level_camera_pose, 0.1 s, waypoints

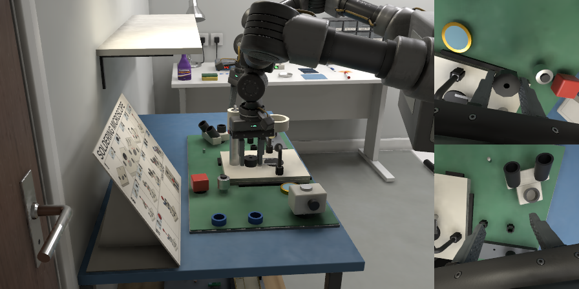R 66 437 1428, -16 98 -7, -43 0 90, 71. L 88 483 1098, 0 100 0, -99 0 -17, 38. Camera 1360, 0 37 93, 100 1 0
R516609607484598493457500590071 L522621524500600500401500483038

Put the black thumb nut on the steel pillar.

L517596535500600500407500464027
